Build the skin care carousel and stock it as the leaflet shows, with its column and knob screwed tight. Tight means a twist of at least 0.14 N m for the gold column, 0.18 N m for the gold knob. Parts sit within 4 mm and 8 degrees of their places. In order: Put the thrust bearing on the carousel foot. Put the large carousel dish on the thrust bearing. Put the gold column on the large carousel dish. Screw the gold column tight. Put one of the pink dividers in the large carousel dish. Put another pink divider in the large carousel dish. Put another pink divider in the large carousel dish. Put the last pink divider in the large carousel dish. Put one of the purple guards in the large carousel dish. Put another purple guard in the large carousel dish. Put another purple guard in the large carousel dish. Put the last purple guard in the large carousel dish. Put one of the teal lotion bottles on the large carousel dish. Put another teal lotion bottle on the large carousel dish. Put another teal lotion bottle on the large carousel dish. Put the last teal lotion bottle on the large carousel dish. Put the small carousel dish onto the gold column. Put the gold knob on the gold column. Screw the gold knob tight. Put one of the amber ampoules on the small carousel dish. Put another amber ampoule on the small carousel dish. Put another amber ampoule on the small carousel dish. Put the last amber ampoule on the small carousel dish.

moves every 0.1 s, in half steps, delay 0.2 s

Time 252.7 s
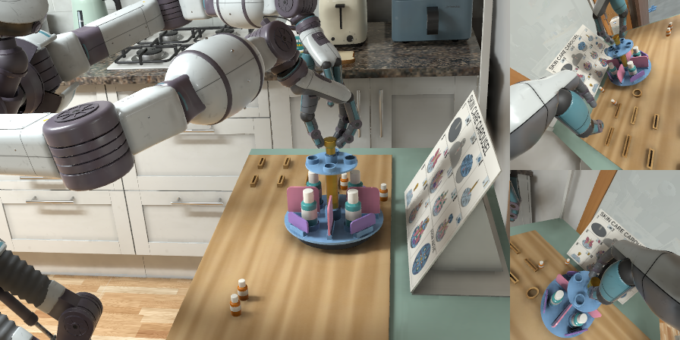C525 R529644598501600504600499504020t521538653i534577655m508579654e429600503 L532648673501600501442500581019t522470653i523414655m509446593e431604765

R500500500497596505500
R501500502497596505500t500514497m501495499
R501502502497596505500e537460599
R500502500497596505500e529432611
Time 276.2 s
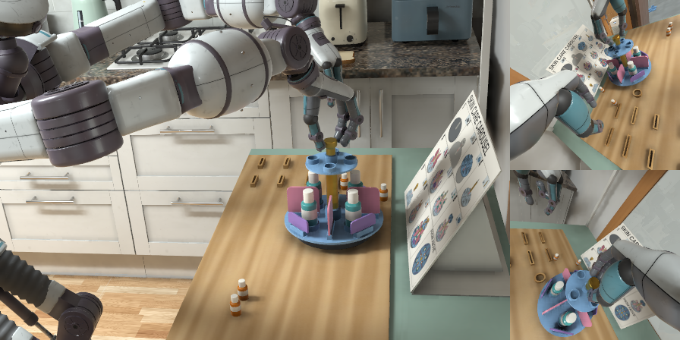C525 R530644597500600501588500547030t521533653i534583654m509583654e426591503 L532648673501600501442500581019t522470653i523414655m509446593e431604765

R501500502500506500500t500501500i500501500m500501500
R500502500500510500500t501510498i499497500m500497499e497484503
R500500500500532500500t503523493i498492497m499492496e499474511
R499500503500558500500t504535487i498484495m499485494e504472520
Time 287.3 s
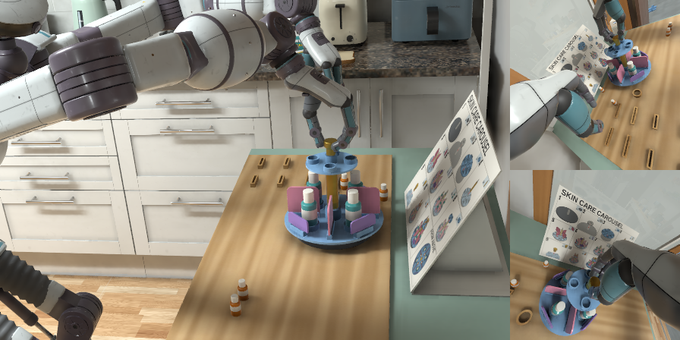C525 R529645598499600502587501451019t520538653i533578654m509576653e432579518 L532648673501600501442500581019t522470653i523414655m509446593e431604765

R504500501496614501500t504520494i499492498m500493497
R504500501496612501500t504518495i499493498e544518618
R504498501496580501500t504516496i499494499m499494498
R504498501496538501500t504515496e512502549
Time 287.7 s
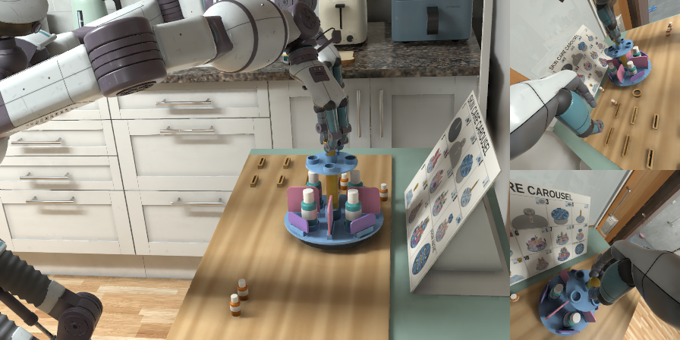C525 R529645598501600502524502403019t519537653i534578654m509576654e441577540 L532648673501600501442500581019t522470653i523414655m509446593e431604765

Rt505515496m500494498
Rt505514496i499495498
R500500500500500500500t505513497m500495498
hold
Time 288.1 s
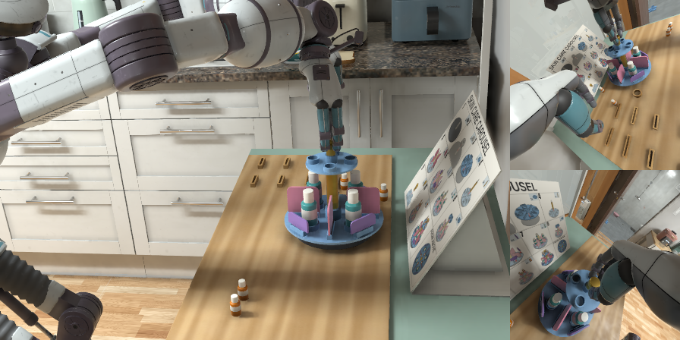C525 R529645598500600500497500400020t519537653i534578654m509576654e444579551 L532648673501600501442500581019t522470653i523414655m509446593e431604765

Rt504512497
hold
hold
R500500500
hold
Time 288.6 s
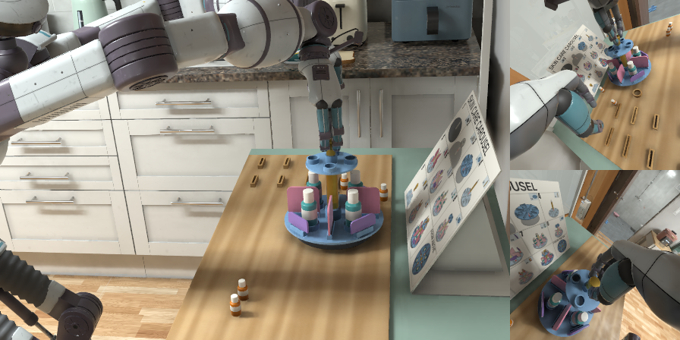C525 R529645598500600500497500400020t520537653i534579654m508576654e444579551 L532648673501600501442500581019t522470653i523414655m509446593e431604765

hold
hold
R504500499500498500500t502507498i499496499m500497499
R506498498498496501500t500501500i500499500m500499500
R505498496498496501500t500499500i500501500m500501500
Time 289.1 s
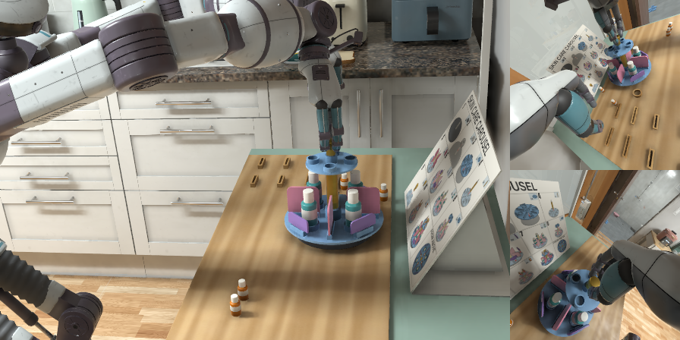C525 R529645598500600500498500400020t521537653i534579654m508576654e444579551 L532648673501600501442500581019t522470653i523414655m509446593e431604765

R504498499500490500500
R504500499500458500500t501500500i500502500m500501500
R501500497502426499500t501500500i500502500m500501500
R499500498502408499500t501497500i500505500m500504500
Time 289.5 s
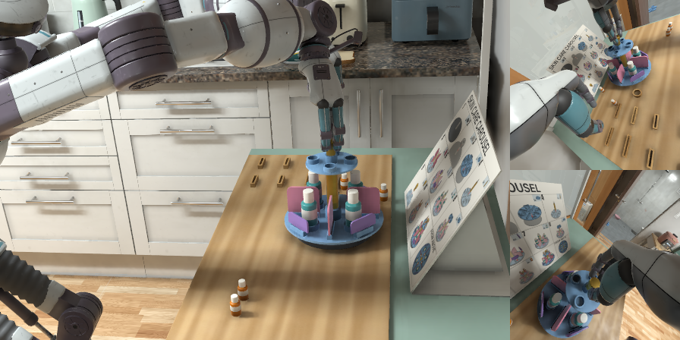C525 R529645598500600500502500400024t520535653i534579654m508578654e444578551 L532648673501600501442500581019t522470653i523414655m509446593e431604765

R499500498502404499500t500496499i500503500m500505499
R499500498502404499500m500503500e459492404
R499500498503406501500m500501500
R498500501503406501500t500500501m500502500
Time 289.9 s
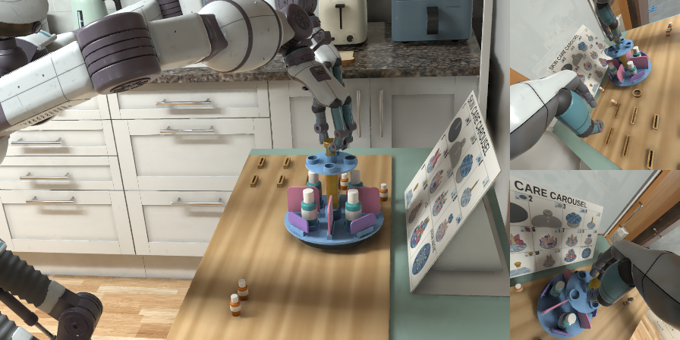C525 R530645598500600499551499414029t521533653i534583654m508580654e438575535 L532648673501600501442500581019t522470653i523414655m509446593e431604765

R498500501504404501500
R499500498504406499500i500501500m501502500
R501500497504410499500t500501500e469542426
R502500499504414501500
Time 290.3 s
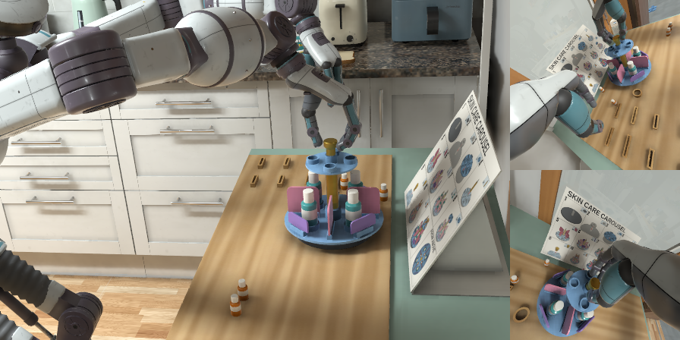C525 R529645598499600498594500465033t521530653i534584654m508583654e431578516 L532648673501600501442500581019t522470653i523414655m509446593e431604765

R500500500504420501500
R502500499504438501500
R502500499504466501500
hold
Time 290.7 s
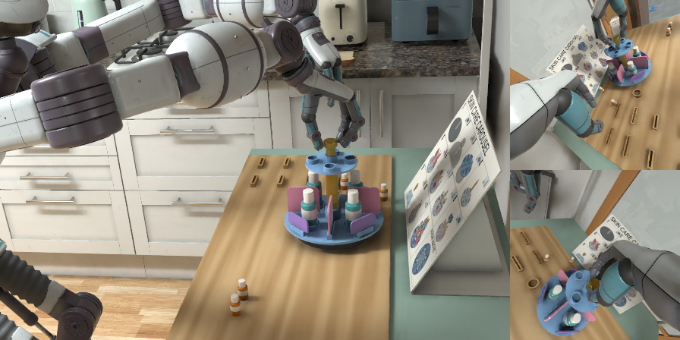C525 R529645598500600498594500535033t521531653i534585654m509585654e426587505 L532648673501600501442500581019t522470653i523414655m509446593e431604765

R500500500
hold
Rt500504500i500498501m500498501
R500502500500504500500t500506500i500496501m500496501
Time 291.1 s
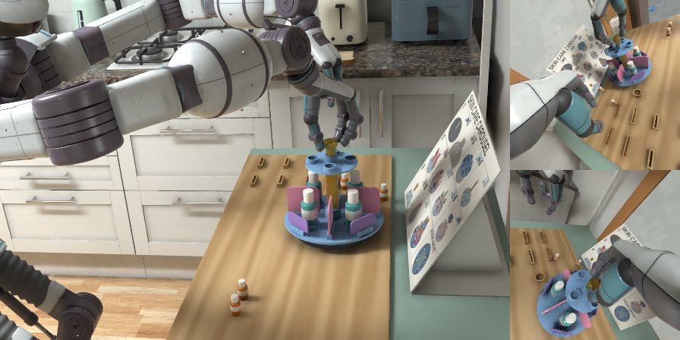C525 R530645598500600500587500549033t521531653i534585654m509585654e426591503 L532648673501600501442500581019t522470653i523414655m509446593e431604765

R498502501500506500500i500495500m500495500
R498500501502506499500t500500499i500494500m500494500
Rt501508498i499496499m500497499
R501502502500504500500t502520494i498492497m499493496
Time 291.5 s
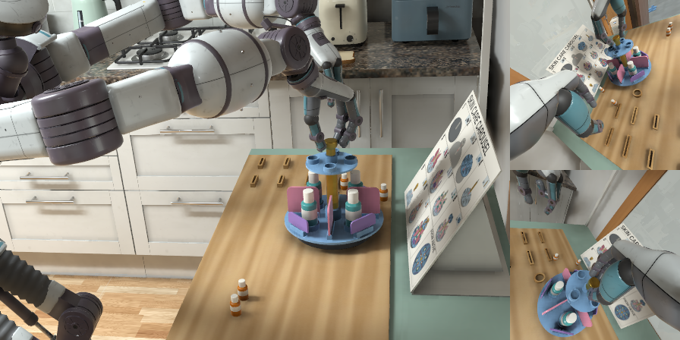C525 R529645597500600500588500547026t521535654i534581655m509581655e426590503 L532648673501600501442500581019t522470653i523414655m509446593e431604765

R501500502501518502500t504531490i498487495m499489494
R501500502500544500500t504533488i498486495m499488494
R501500502500566500500t505534487i498485495m499488495
R501500502498582501500t505533487
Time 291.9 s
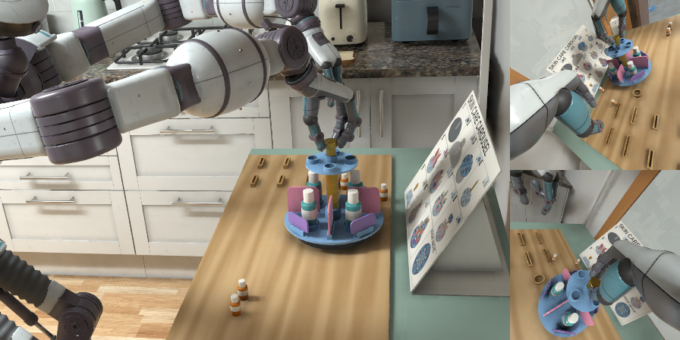C525 R529645598500600501591500541020t520537653i533578654m509577653e426589503 L532648673501600501442500581019t522470653i523414655m509446593e431604765

R503498501498592501500t505531488
R503498501497596499500t505528489i498486495m500489495
R503498501496596499500t504526491i498488496m500491496
R503498501496594501500t504524492i498489496m500492497
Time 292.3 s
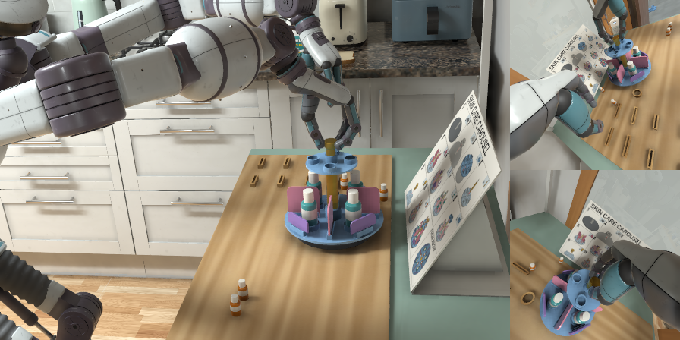C525 R529645598499600502599501487019t520538652i534578654m508577653e429581511 L532648673501600501442500581019t522470653i523414655m509446593e431604765

R503498501496596501500t504523492
R502498499496596501500t504522493i498490497m500493497
R502498499496596501500e539500603
R502498499496596501500
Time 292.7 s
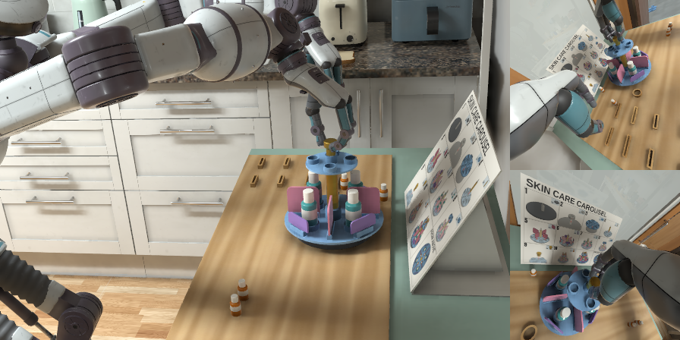C525 R529645598500600502569502427019t520538652i533578654m509577653e436577528 L532648673501600501442500581019t522470653i523414655m509446593e431604765

R502498499497592503500e532514597
R502498499497560503500
R502498499496524501500t504524492i499489496m499492497
Rt504525492i499488496m499491497
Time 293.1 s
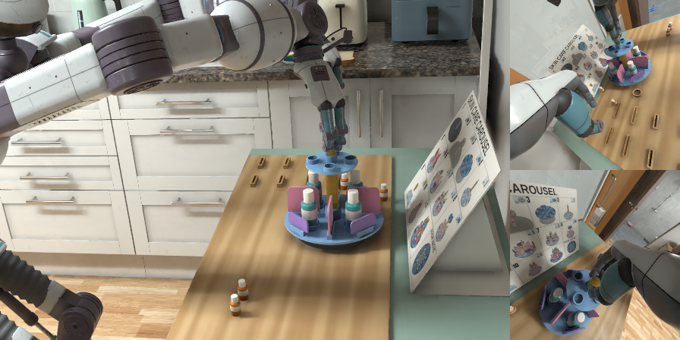C525 R529645598501600502508502400020t520538652i533578654m509577653e443579547 L532648673501600501442500581019t522470653i523414655m509446593e431604765

Rt505527491i498486496m499489496
Rt504522493i498489497m500491497
Rt501509498i499496499m500497499
R501498496500498500500t500499500i500501500m500501500
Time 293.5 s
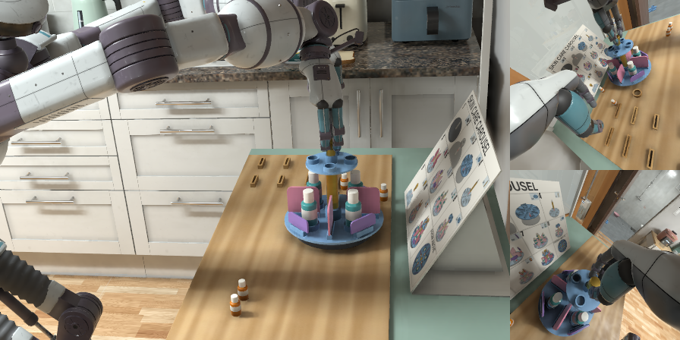C525 R529645598500600501498501400019t520538652i534578654m508577653e444579551 L532648673501600501442500581019t522470653i523414655m509446593e431604765

R501498496500496500500
R501498497500490500500i500501500m500501500
R501498497500462500500t500501500i500502500m500502500
R499498498500430500500t500499500i500503500m500503500e474470441
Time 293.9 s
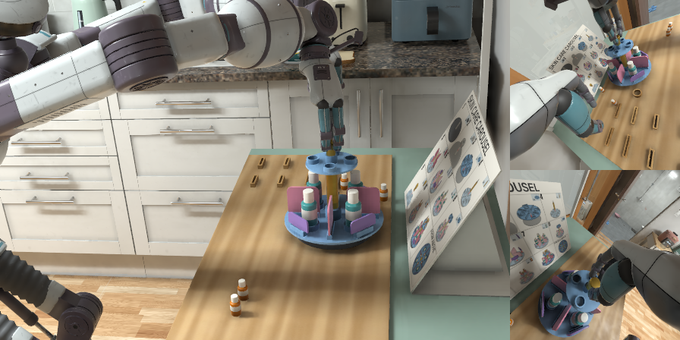C525 R529645598500600500500500400023t519535653i534579654m508578653e444579551 L532648673501600501442500581019t522470653i523414655m509446593e431604765

R497498499500410500500t500498500i500503500m500504500
R497498497500404500500t500498499m500502500
R499500496502404499500
R500500500504404499500
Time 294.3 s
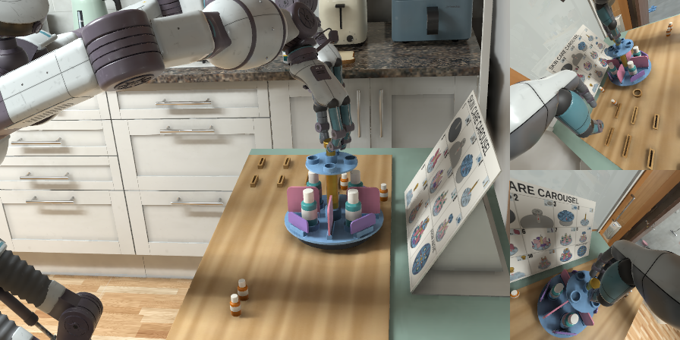C525 R529645598500600499548500412029t519533653i534582654m508582653e440575541 L532648673501600500442500581019t522470653i523414655m509446593e431604765

R500500500504404499500t500501500e459516402
R500500500502404499500t500501500
R498498501504406501500t501500500i500501500m500501500
R499500498504408501500
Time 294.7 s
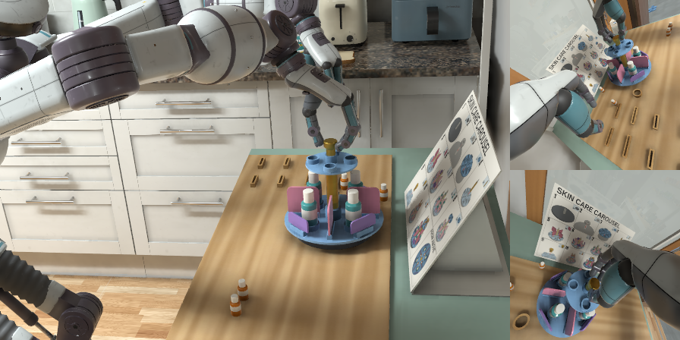C525 R529645598500600499593500463029t520533652i534582654m508582653e432576521 L532648673501600501442500581019t522470653i523414655m509446593e431604765

R501502497504414501500i500501500e478548440
R501502497504420499500t501499501i500501500m501501501
R502498499504434499500m501501501
R500500500504464501500
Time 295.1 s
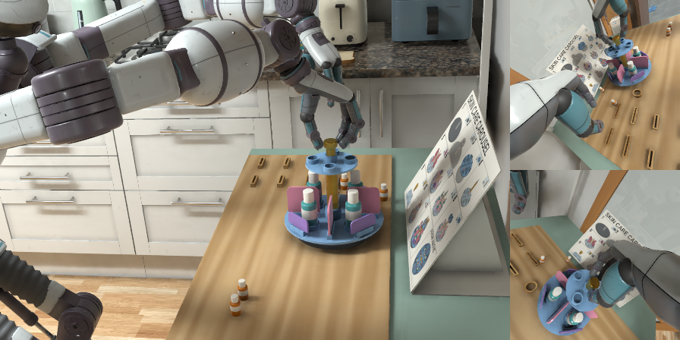C525 R529645597500600498597501526031t520532652i534583654m508583654e427584507 L532648673501600501442500581019t522470653i523414655m509446593e431604765

Ri500501500m500501500
R501500502502498499500
hold
hold
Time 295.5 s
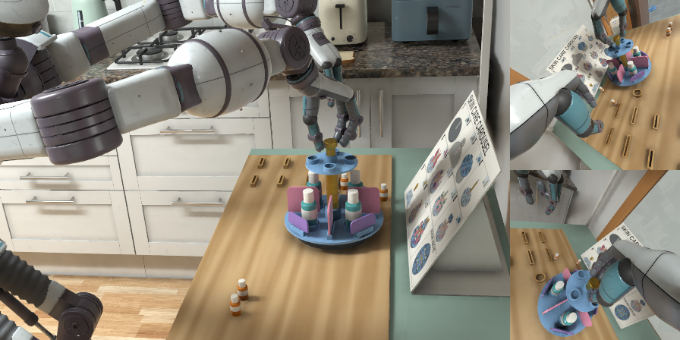C525 R529645597500600500588500547032t521532653i534584654m509584654e426590503 L532648673501600501442500581019t522470653i523414655m509446593e431604765

R500502500501502502500t500503500i500498500m500497500
R500502500501504502500t500505500i500496500m500495500
R498500501501506502500t500505500
R498500501500506500500t501500500i500496500m500495500
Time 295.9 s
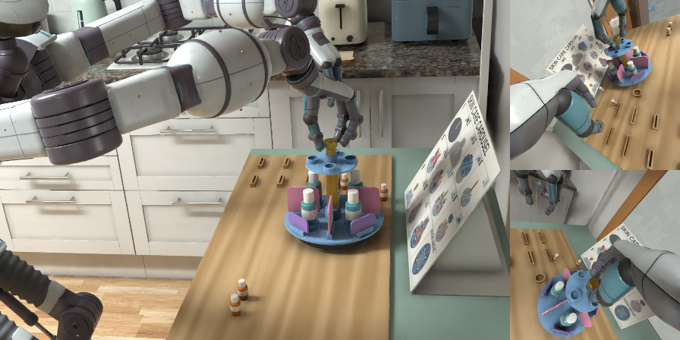C525 R529645598500600500588500547030t521533653i534584654m509583654e426590503 L532648673501600501442500581019t522470653i523414655m509446593e431604765

R499500503500504500500t500499500i500496500m500495500
R501500502500504500500i500496500m500495500
R501500502500504500500i500496500m500501500
R500500500500510500500i500496500m500501500
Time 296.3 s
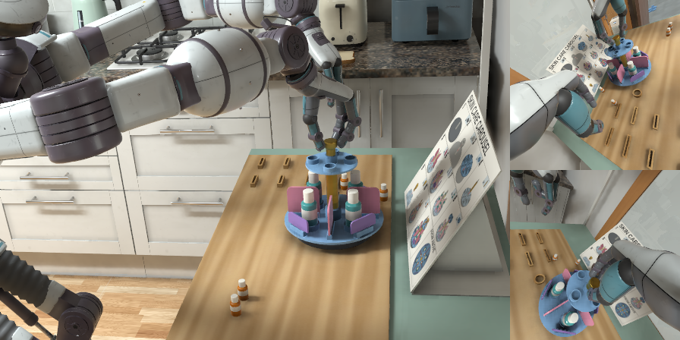C525 R529645598500600501590500544025t521534653i534579654m509578655e426590503 L532648673501600501442500581019t522470653i523414655m509446593e431604765

R498500501500534500500t500502499i500501500m500499499
R498500501498562501500t502514497i499495499m500492498e503452528
R498500501498578501500t502522494i498491497m499488496
R501500502497580499500t503527491i498487495m499486494
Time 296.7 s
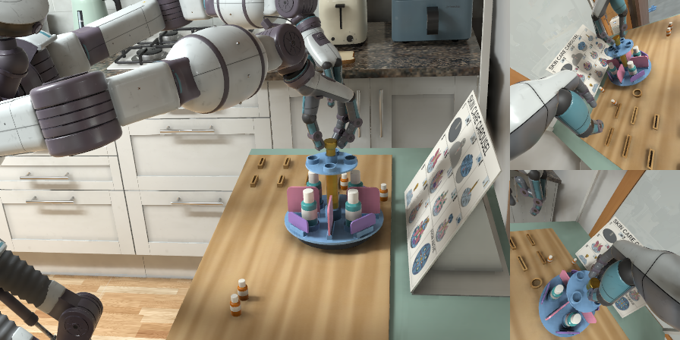C525 R529645598499600501594500534024t521533653i534577655m509578655e426587504 L532648673501600501442500581019t522470653i523414655m509446593e431604765

R500500500497564499500t503529490i497485495m499484493
R500500500497546499500t504532488i497484494m499483492e514472542
R500498500498536501500t505535486i497483493m499482491
R500500500498532501500t504530489i498485495m499484493
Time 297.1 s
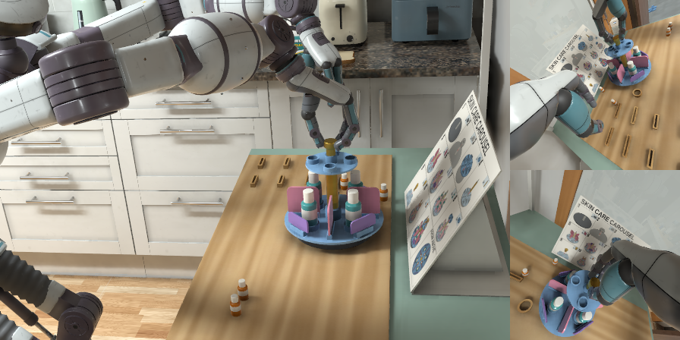C525 R529645598500600501598500478019t521537653i534576654m509576654e429579513 L532648673501600501442500581019t522470653i523414655m509446593e431604765

R500500500498532501500t503524492i498488496m499487494
R500498500498532501500t503526491i497487496m499486494
R500500500498532501500
R500500500498532501500t502524492i498488496m500487494
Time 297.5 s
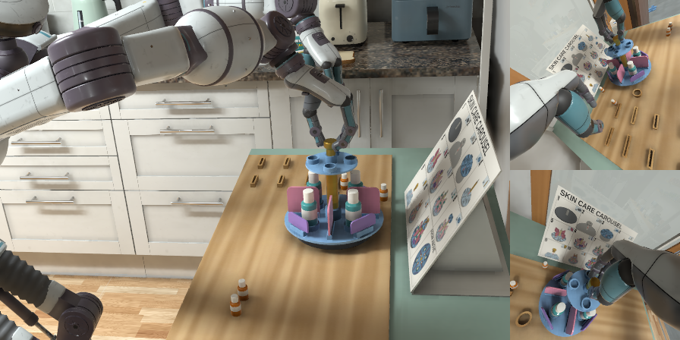C525 R529645598500600501590500456019t521537653i534576654m508576654e431576519 L532648673501600501442500581019t522470653i523414655m509446593e431604765

R500500500498532501500t503526491i498486495m500486494
R500500500498532501500t502524492i498487495m500487494
R500500500498532501500t502526491m499486494
R500500500498532501500
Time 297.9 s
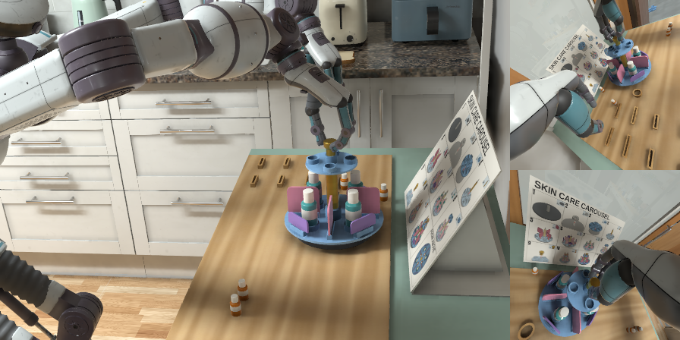C525 R529645598500600501579501438019t521537653i534576654m509577654e434574526 L532648673501600501442500581019t522470653i523414655m509446593e431604765

R500500500498532501500t502524492i498488496m499487494e513492538
R500500500498532501500
R500500500498532501500
R500500500500532500500
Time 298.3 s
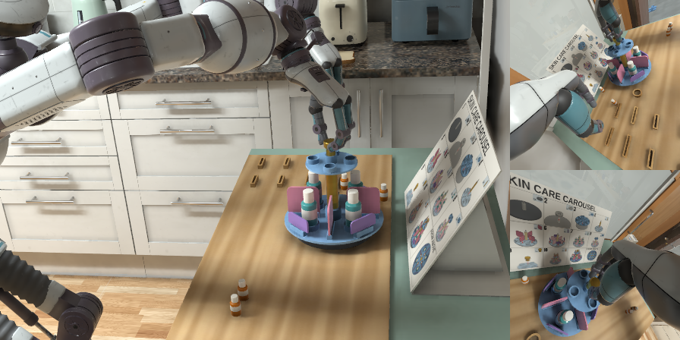C525 R529645598500600500560500420019t521537653i534576654m508577654e437574533 L532648673501600501442500581019t522470653i523414655m509446593e431604765

R500500500500532500500
R500500500498532501500
R500500500498532501500
R500500500498532501500
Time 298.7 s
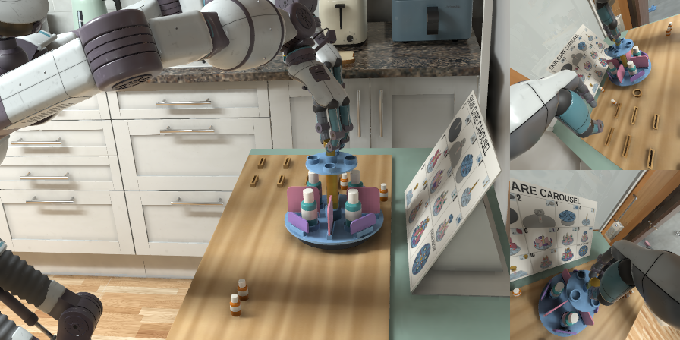C525 R529645598500600501540501408019t521537653i534576654m508577654e439574539 L532648673501600501442500581019t522470653i523414655m509446593e431604765

R499500498500532500500
R499500498500532500500
R500500500498532501500
R500500500498532501500
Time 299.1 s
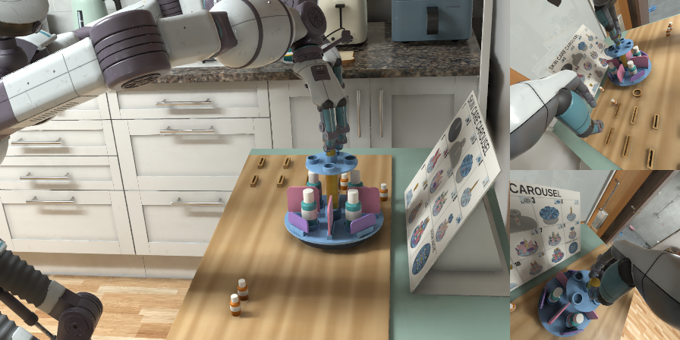C525 R529645598500600501517501402019t521537653i534576654m509577654e442576546 L532648673501600501442500581019t522470653i523414655m509446593e431604765

R500500500498520501500
Rt504528490i497486495m499484493
R497500499500502500500t505531488i497485494m499482492
Rt506535487i497483494m499481491
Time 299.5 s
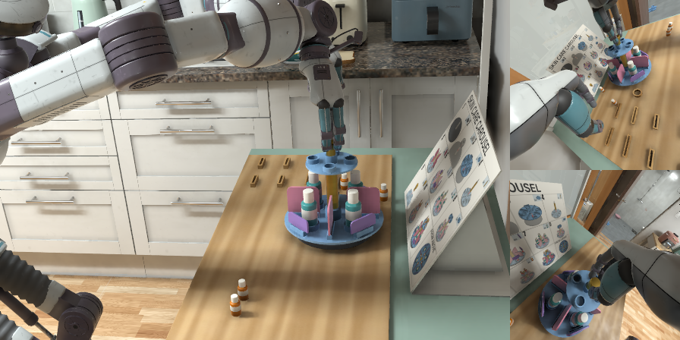C525 R529645598500600500500500400019t520537652i534576654m509577655e444578551 L532648673501600501442500581019t522470653i523414655m509446593e431604765

hold
R500500500
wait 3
R499500498500498500500t505531488i497485494m499483492
R497500499500496500500t502515496i499493498m500492497
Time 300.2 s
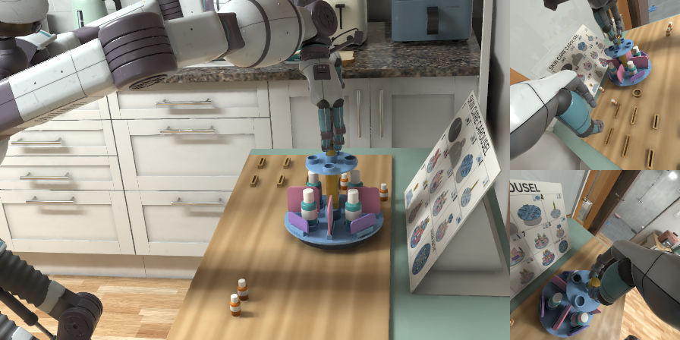C525 R529645598500600500499500400018t520538653i534575654m508577654e444578551 L532648673501600501442500581019t522470653i523414655m509446593e431604765

R497500499501496502500t500499500i500501500m501500500
R499500498501490502500m500501500
R499500498500456500500
R499500498500420500500t499500500i500501500m500501500
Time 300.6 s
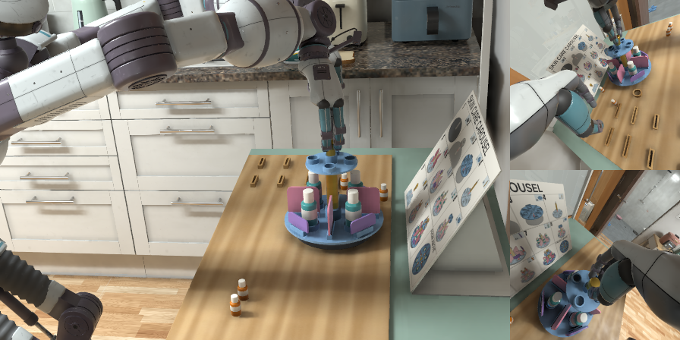C525 R529645598500600500502500400021t520536653i534577654m509578655e444578551 L532648673501600501442500581019t522470653i523414655m509446593e431604765

R497500499502400499500t499499500i500502500m500502500
R497498499502396499500t500496500i500506500m500507500
R499498498504396499500t500495500i500507500e456500393
R500500500504396499500t501497500m501504500
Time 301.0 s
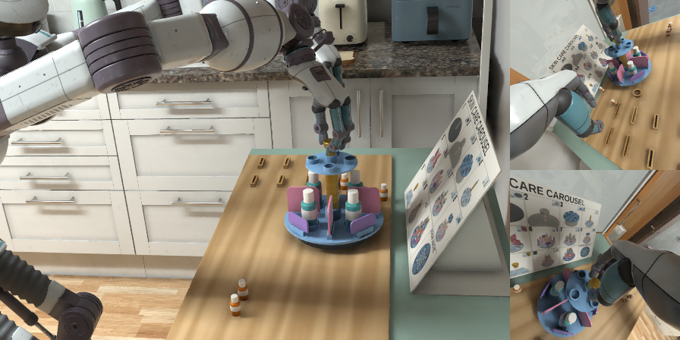C525 R529645598499600500556500417025t520534653i534579654m508579655e439575538 L532648673501600500442500581019t522470653i523414655m509446593e431604765

R500500500504396499500i499502500
R500500500504398499500t501501500e460536406
R499500498504404499500
R500498500504412499500
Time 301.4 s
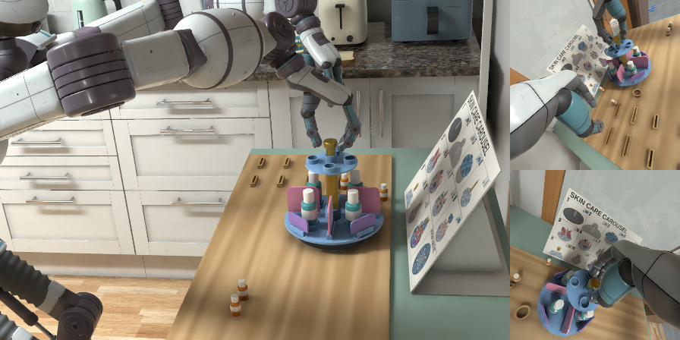C525 R529645598499600499597501477034t521530653i534585654m509585655e431577518 L532648673501600501442500581019t522470653i523414655m509446593e431604765

R502498499504434501500
R504498499504466501500
hold
hold
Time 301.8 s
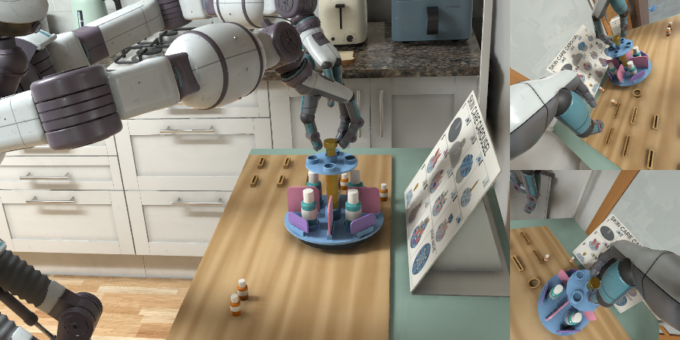C525 R529645598500600498596501528033t521531653i533585654m509585655e427585505 L532648673501600501442500581019t522470653i523414655m509446593e431604765

R498500501502500499500
R500500500
R500500500502502499500t500503500i500497500m500496500
R501500502500504500500t500505500i500496500m500494500
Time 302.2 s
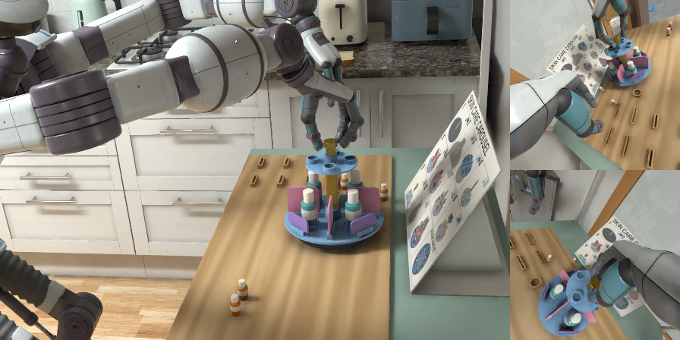C525 R529645598500600500595500532033t521531653i533585654m509585655e426587504 L532648673501600501442500581019t522470653i523414655m509446593e431604765

R501500502500504500500i500496500
R501500502500504500500t500504500i500495500m500494500
R500500500500504500500t501499500i500495500m500494500
R500500500499506498500i500495500m500499500
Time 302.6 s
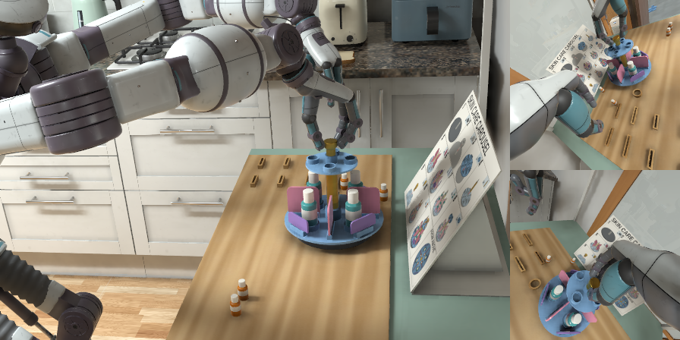C525 R529645598500600501595500530025t521534653i533581654m509579655e426587504 L532648673501600501442500581019t522470653i523414655m509446593e431604765

Rt501501500i501500500m500498499
R498502501500504500500t502516496i499495498m499492496
R498500501500510500500t503529491i498489496m499486494
R500500500500522500500t503528491i498488496m499486494
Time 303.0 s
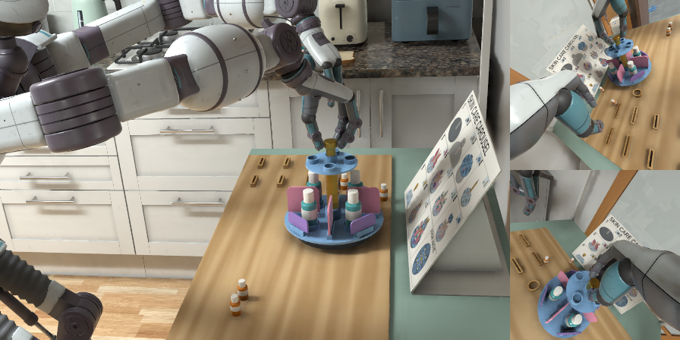C525 R529645598501600500596499527024t521534653i534577655m509577655e426586504 L532648673501600501442500581019t522470653i523414655m509446593e431604765

R500500500500530500500t503528491i498488496m499485494e504476518
R500500500500532500500t505531489i498486495m499483493
R500500500500532500500t506535487i498485495m498481492
R500500500500532500500t507537486m498480491
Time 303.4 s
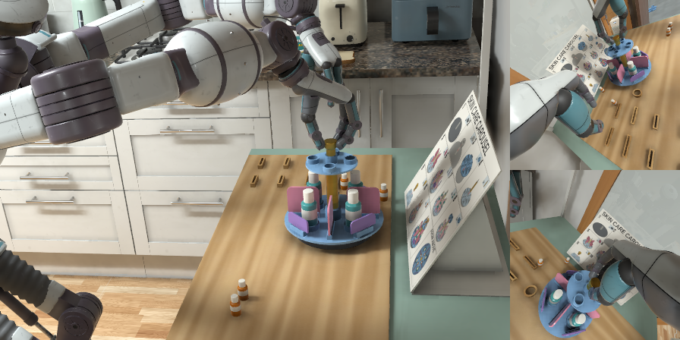C525 R529645598501600501599499511019t519537653i534575654m509577655e427584506 L532648673501600501442500581019t522470653i523414655m509446593e431604765

R500500500500528500500t508536486
R502500499498520501500
R502500499498514501500
R502500499500510500500
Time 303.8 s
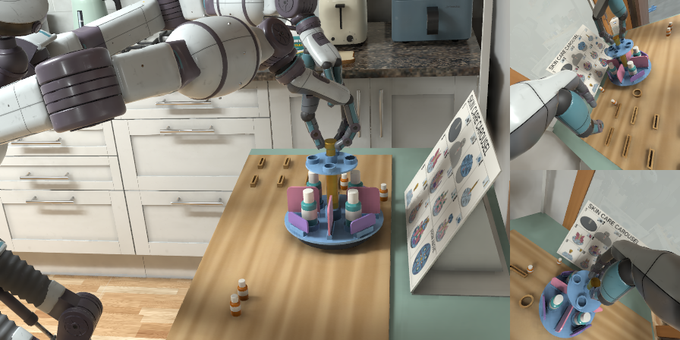C525 R529645598501600501600499492018t517538653i535574654m508577655e428580510 L532648673501600501442500581019t522470653i523414655m509446593e431604765

R501500497500510500500t511536486i496486494
R501500497500512500500
R502500499498512501500
R502500499498512501500
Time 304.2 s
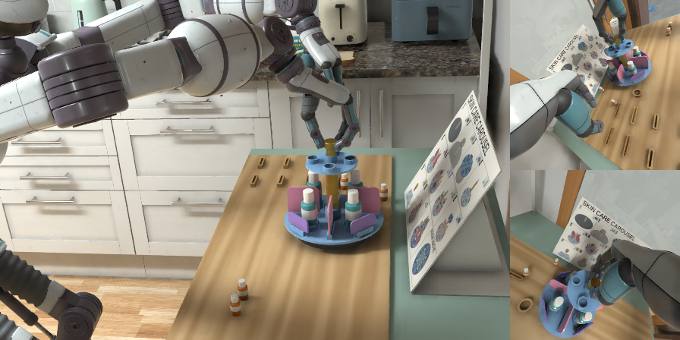C525 R529645598501600501599499484018t517538652i534574654m508577655e429579512 L532648673501600501442500581019t522470653i523414655m509446593e431604765

R500500500500498500500
hold
hold
hold
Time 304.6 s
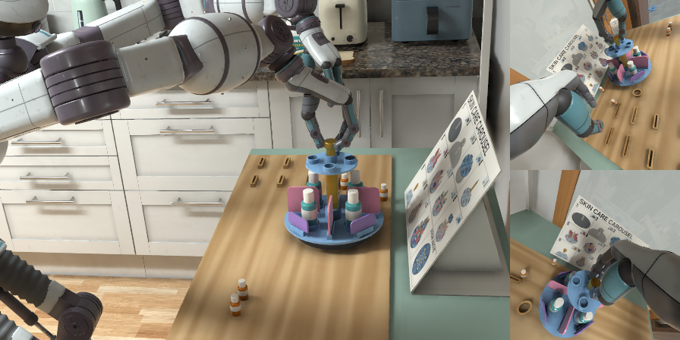C525 R529645598501600501598499481018t518538653i533575654m508577655e429579513 L532648673501600501442500581019t522470653i523414655m509446593e431604765

hold
R502500499500508500500
R501500497500514500500t511536486i497484494
hold
